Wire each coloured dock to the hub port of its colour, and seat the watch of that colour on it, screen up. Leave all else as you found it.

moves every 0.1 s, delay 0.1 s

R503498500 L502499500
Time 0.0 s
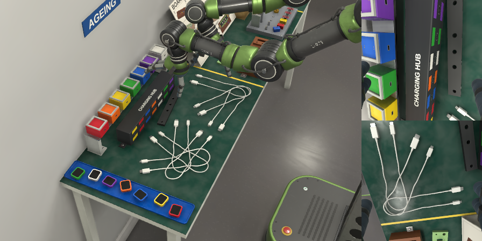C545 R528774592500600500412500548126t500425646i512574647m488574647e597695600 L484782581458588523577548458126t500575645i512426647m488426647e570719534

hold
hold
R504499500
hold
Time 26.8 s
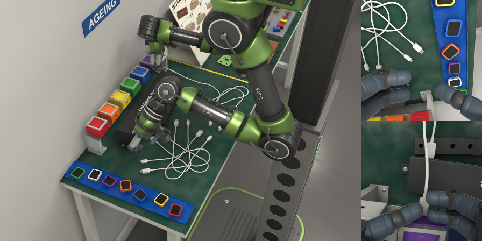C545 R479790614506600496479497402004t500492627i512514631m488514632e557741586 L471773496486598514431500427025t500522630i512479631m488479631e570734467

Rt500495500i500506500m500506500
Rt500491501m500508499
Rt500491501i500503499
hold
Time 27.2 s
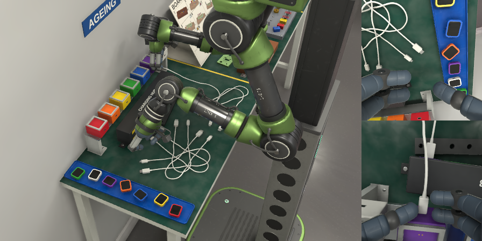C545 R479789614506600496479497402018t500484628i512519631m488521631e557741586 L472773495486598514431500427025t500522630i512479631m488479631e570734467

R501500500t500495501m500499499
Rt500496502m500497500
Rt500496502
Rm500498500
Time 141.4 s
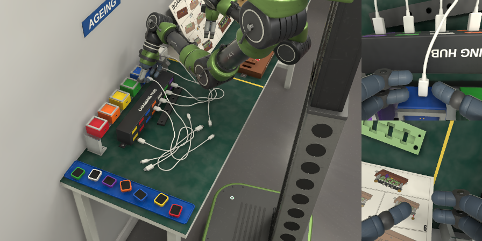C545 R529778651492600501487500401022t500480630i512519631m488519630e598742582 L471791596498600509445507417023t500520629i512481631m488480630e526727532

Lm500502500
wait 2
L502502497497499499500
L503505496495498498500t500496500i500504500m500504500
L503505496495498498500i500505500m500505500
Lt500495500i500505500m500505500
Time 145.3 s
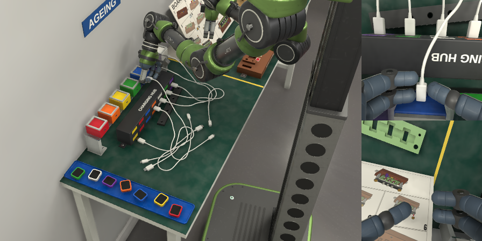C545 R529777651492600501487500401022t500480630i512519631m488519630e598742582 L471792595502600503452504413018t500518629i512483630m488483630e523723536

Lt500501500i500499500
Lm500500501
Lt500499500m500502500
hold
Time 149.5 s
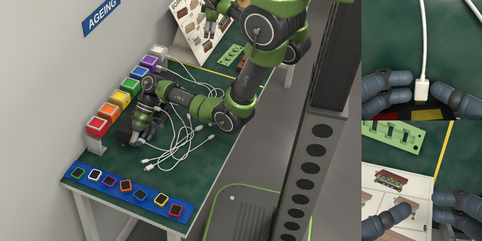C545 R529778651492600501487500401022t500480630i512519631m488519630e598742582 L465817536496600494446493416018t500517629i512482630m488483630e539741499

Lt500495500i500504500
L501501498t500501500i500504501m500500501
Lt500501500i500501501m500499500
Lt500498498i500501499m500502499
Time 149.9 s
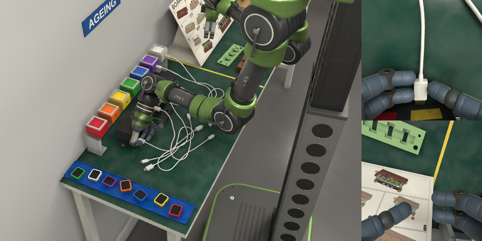C545 R529777651492600501487500401022t500480630i512519631m488519630e598742582 L464817536495600494446493416013t500515630i512485630m488485631e539741499

Lt500495498i500501499
hold
hold
L504496497501500499500t500496498i500503499m500503499
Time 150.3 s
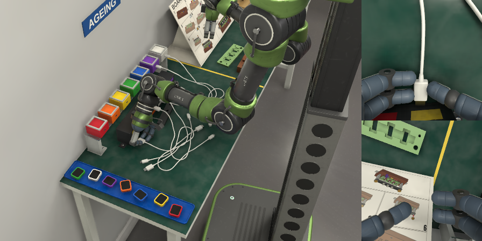C545 R529778651492600501487500401022t500480630i512519631m488519630e598742582 L464817536496600494446493416012t500514629i512485630m488485630e539741499

L508490498502501499500m500504499
L514483506503503500500
L521479517504506500500
L525480528504507500500
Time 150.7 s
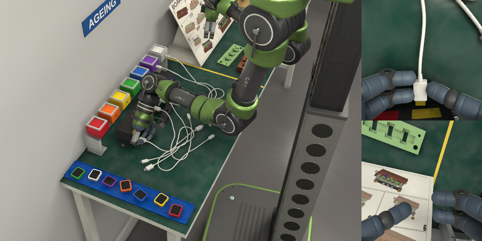C545 R529777651492600501487500401022t500480630i512519631m488519630e598742582 L467814537496600496445495417011t500513629i512486630m488485630e543742496

L527483535t500498499i500501499m500503499
L526488537502498498500
L523493536501492497500
L518497530499489499500
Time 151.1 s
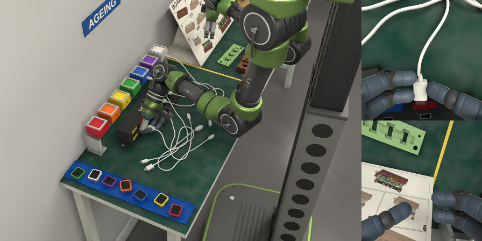C545 R530777651492600501487500401022t500480630i512519631m488519630e598742582 L476808548497600500442498419011t500514629i512485630m488485630e543742499

L513500522496489502500
L509500512
hold
hold
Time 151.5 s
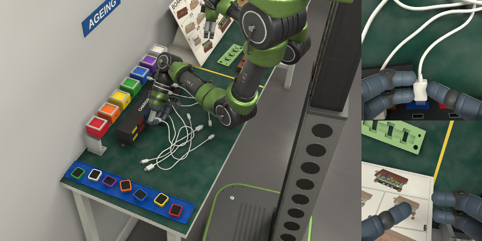C545 R529778651492600501487500401022t500480630i512519631m488519630e598742582 L480808555496600496451494413011t500514629i512485630m488485630e541741504

hold
hold
hold
L493500502503502499500
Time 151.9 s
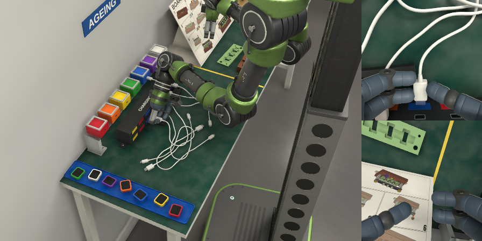C545 R529777651492600501487500401022t500480630i512519631m488519630e598742582 L480808555496600496452494413011t500514629i512485630m488485630e541741504

L487500504505504499500
L485499505505504499500
L488499505
L491500504
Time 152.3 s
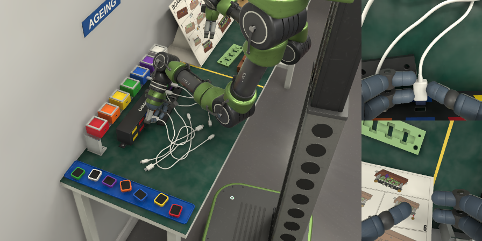C545 R529777651492600501487500401022t500480630i512519631m488519630e598742582 L476808557497600501448499414011t500514629i512485630m488485630e539740505

L493500503
L495500502
hold
Lt500498500i500502500m500504498
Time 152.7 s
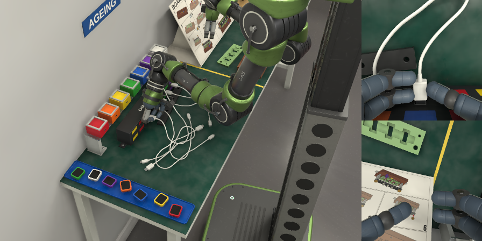C545 R530777651492600501487500401022t500480630i512519631m488519630e598742582 L474808558497600501448499415011t500514629i512485630m488485630e538740506

Lt500497499i500503499
hold
hold
L494499502t500495498i500505498m500506497
L490498504t500494497
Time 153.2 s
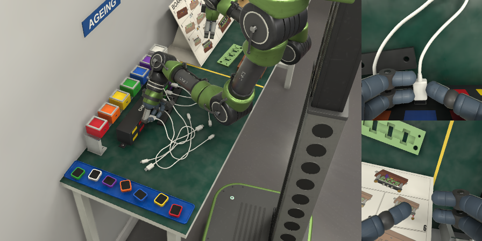C545 R530777651492600501487500401022t500480630i512519631m488519630e598742582 L474809558497600501448499415011t500513629i512485630m488485630e538740506

L487498506m500507496
L485498506i500506497
L487498505
Lt500494496i500505498m500506498
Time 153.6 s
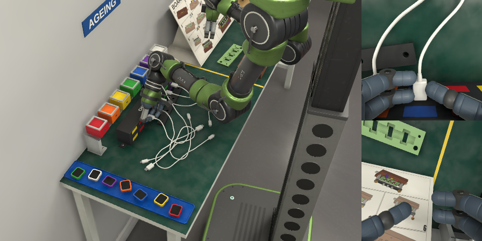C545 R530777650492600501487500401022t500480630i512519631m488519630e598742582 L473809559498600500448499415010t500513629i512486630m488485630e536739508

hold
hold
hold
L495497503
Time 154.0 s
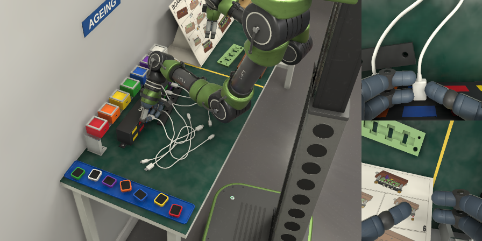C545 R530777650492600501487500401022t500480630i512519631m488519630e598742582 L472809559498600500447499415010t500512628i512485630m488485630e536739508

L500497500t500496498i500504499m500505498
L501498499t500498499i500501499m500502499
Lt500501500i500499500m500499500
L500498499t500502500i500497500m500498500
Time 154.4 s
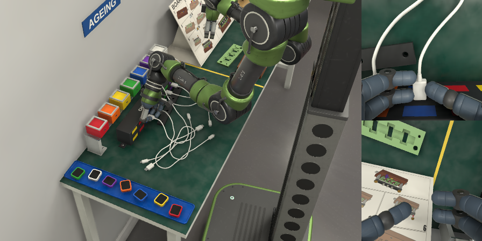C545 R529777651492600501487500401022t500480630i512519631m488519630e598742582 L473808559497600501448499415011t500512629i512485630m488484631e537740507

L500498499t500504500i500496500m500497500
Li500496500m500496500
L500499499500500500500
Lt500503500m500499500
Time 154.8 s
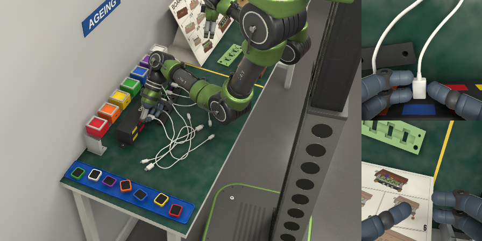C545 R529777651492600501487500401022t500480630i512519631m488519630e598742582 L472808558497600501448499415018t500516629i512481630m488481631e537740507

Lt500503500i500501500
L503493498t500507500i500497500m500497499
L506481496t500506501m500497500
L513469491i500496500
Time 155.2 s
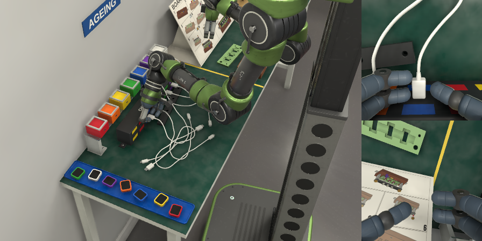C545 R529778651492600501487500401022t500480630i512519631m488519630e598742582 L473806558497600501448499415026t500522629i512479630m488479630e538740506

L523462483
L532460473500500499500
L539460463
L541461456500501499500
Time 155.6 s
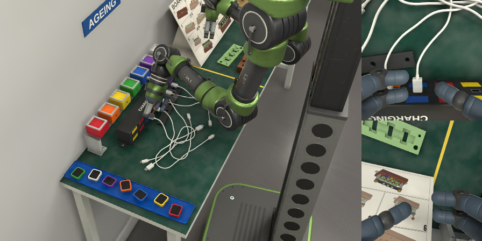C545 R529778651492600501487500401022t500480630i512519631m488519630e598742582 L482793551497600501448500415030t500524630i512477630m488477631e546742497

L542462453501503500500
L540464454502504502500
L537467457503505503500
L532475463502504503500
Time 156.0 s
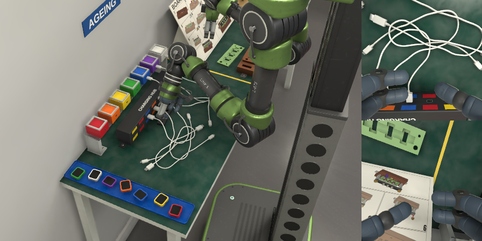C545 R529777651492600501487500401022t500480630i512519631m488519630e598742582 L495781536495600504445500417030t500524630i512477630m488477631e558743481

L527485470
L520493479
L511498488
hold
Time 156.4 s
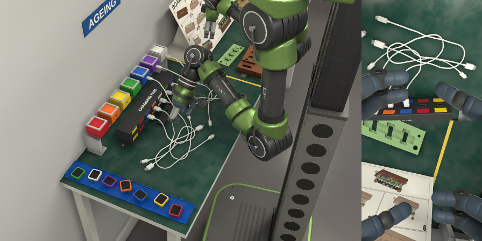C545 R529777650492600501487500401022t500480630i512519631m488519630e598742582 L502777528494600505443500418030t500524630i512477630m488477631e564742472

hold
hold
hold
hold
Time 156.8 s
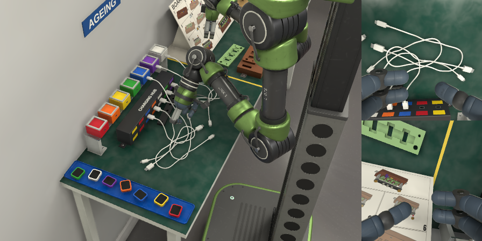C545 R529777651492600501487500401022t500480630i512519631m488519630e598742582 L502777528494600505443500418030t500524630i512477630m488477631e565742472

hold
L502500500
hold
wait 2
R494501483500498500500t500498500i500502500m500502500 L494500487
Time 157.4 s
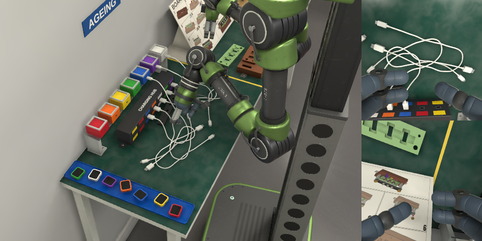C545 R529777651492600501487500401022t500480630i512519631m488519630e598742582 L502778528494600505443500418030t500524630i512477630m488477631e565742472

R487502464500495500500 L486500473
R479504445500492500500 L478499456
R475505435500491499500 L472499445500499500500
R473506429500489499500 L468499437500498501500
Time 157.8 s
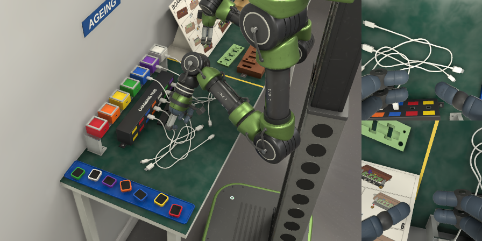C545 R522779633493600501496501400026t500478630i512521631m488521630e604741584 L495778514495600505443501418030t500524630i512477630m488477631e571741471

R472506427500488499500 L465500433500497501500
R471506426500487500500 L465500431499497501500
R471506426500486500500 L464500430499496501500
R471506425500485499500 L464499429499496501500
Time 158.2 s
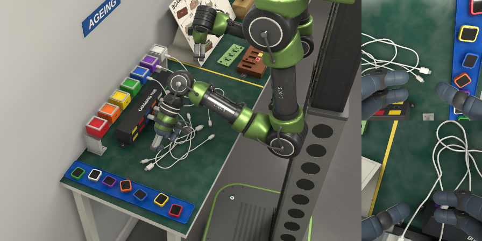C545 R514781612493600501509502400026t500478630i512521631m488521631e604742592 L484778494495600505446502416030t500524630i512477630m488477631e576741478

R471506425500484499500 L466499428499495501500
R470506425500484499500 L473499425499495501500
R470506425501484499500 L484500423499495501500
R471506425501483499500 L498500422499496501500
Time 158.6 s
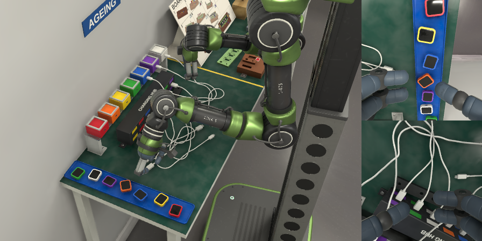C545 R504783587495600502527503404026t500478630i512521631m488521631e593743594 L474778470494600505450502413030t500524630i512477630m488477631e570742487

R471506425500483499500 L510499422499496501500
R472505425500483500500 L517499422499496501500
R471505425500483500500 L520499423499496501500
R471505425501483500500 L520499425498496501500
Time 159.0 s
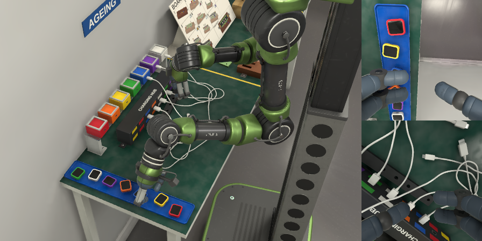C545 R494785562495600503545505411026t500478630i512521631m488521630e578743588 L478778444493600505454501411030t500524630i512477630m488477631e566743491

R471505426501484499500 L519499428498496501500
R471505426501484499500 L517499435
R471505426500485500500 L515499444499498500500
R472505426500485500500 L511499463
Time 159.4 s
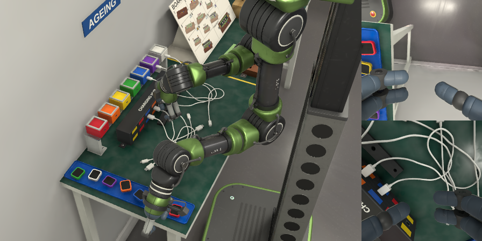C545 R483788534496600504562506422026t500478630i512521631m488521630e564740575 L484778420492600504458500409030t500524630i512477630m488477631e559743490

R472506427500486500500
R473510429500486500500 L504499495
R475516434500487501500
R481530450500489501500
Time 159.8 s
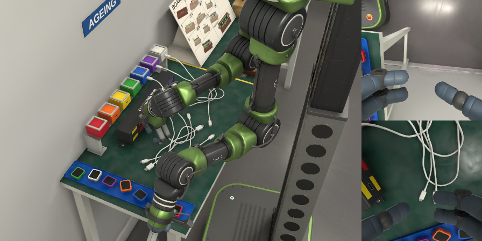C545 R474791513495600504573506431026t500478630i512521631m488521631e551731559 L485778417493600504458500409030t500524630i512477630m488477631e557744489

R488542468500491501500
R495548485500493500500
R499544495
R501529500
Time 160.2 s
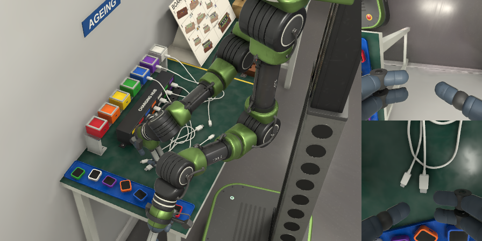C545 R471805505495600505578507438026t500478630i512521631m488521631e545724550 L485778417493600503458500409030t500524630i512477630m488477631e558744489

R502515502499499501500
hold
hold
R501499501
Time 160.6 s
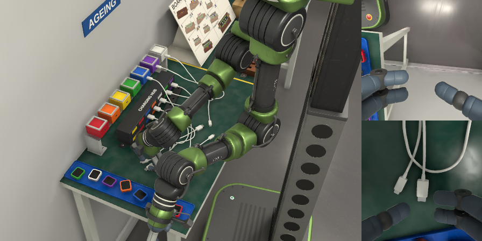C545 R471809505494600504579507439026t500478630i512521631m488521630e544723550 L485778417493600503458500409030t500524630i512477630m488477631e558744489

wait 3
L501498502
hold
R501499502
hold
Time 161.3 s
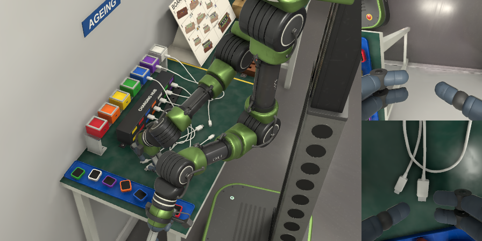C545 R471809505494600504579507439026t500478630i512521631m488521630e544723550 L485777417493600503458500409030t500524630i512477630m488477631e558744489

hold
hold
R502508500
R502516499
R503520499
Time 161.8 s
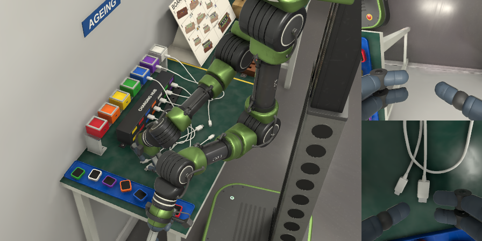C545 R471811505494600504579507439026t500478630i512521631m488521630e543722549 L485777417493600503458500409030t500524630i512477630m488477631e558744489

R503517498
R506512497
R508506495499499500500
R510502495
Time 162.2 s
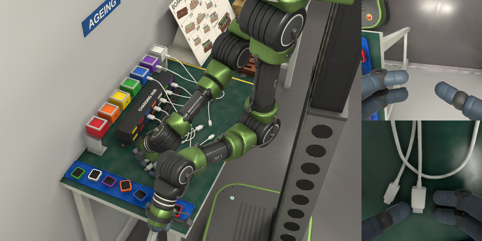C545 R472816504494600504579507439026t500478630i512521631m488521630e541719545 L485778417493600503458500409030t500524630i512477630m488477631e558744489

R510500495
R508499497501500500500
R506499500
R504500505
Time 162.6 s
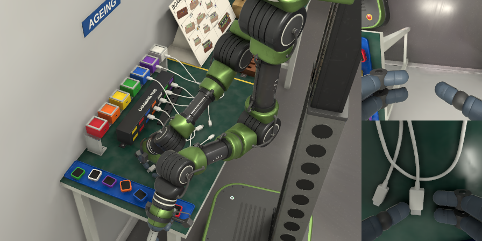C545 R475816502494600504579507439026t500477630i512521630m488521630e542719545 L485777417493600503458500409030t500524630i512477630m488477631e558744489

R504500510
R505500512
R507500512
hold
